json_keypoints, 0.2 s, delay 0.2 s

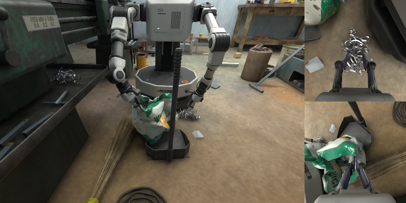R 652 -127 284, -2 50 -86, 79 -52 -32, 1. L 315 194 97, -1 -38 -93, -100 8 -2, 40. Camera 1303 -1 733, -85 -8 -52, -10 100 0
{"right": {"points": [654.3, -187.6, 388.0, 643.6, -121.9, 287.7, 659.7, -132.6, 281.0]}, "left": {"points": [316.5, 239.5, 208.0, 285.4, 197.0, 96.0, 345.5, 192.0, 97.5]}}

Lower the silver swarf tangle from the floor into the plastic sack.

{"right": {"points": [654.4, -187.7, 388.0, 643.8, -122.2, 287.6, 659.6, -132.6, 281.1]}, "left": {"points": [317.0, 239.5, 197.0, 286.1, 197.1, 85.0, 346.2, 192.1, 86.5]}}
